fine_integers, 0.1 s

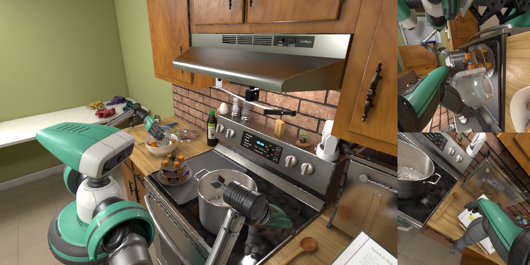R 330 -497 284, 0 0 -100, 100 0 0, 96, tips 15 -12 123, 21 106 124, 4 106 125, -13 107 122, -28 104 102. L 501 404 197, 67 -41 -62, 54 84 2, 86, tips 15 6 124, 21 -94 125, 5 -96 125, -12 -96 122, -28 -86 109. Base. Camera -41 -745 784, 53 74 -42, 81 -59 -3
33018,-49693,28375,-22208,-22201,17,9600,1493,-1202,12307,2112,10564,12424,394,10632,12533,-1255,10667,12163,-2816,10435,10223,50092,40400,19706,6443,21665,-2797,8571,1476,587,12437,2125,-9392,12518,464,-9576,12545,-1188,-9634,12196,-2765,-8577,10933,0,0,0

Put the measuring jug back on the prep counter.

32945,-49692,28399,-22213,-22207,12,9600,1492,-1200,12307,2112,10562,12425,393,10631,12533,-1256,10666,12164,-2816,10434,10224,50013,40436,19796,6445,21660,-2793,7126,1322,-3612,12437,1990,-6300,12299,455,-7662,12417,-1107,-8987,12234,-2710,-8485,10950,30,766,-15
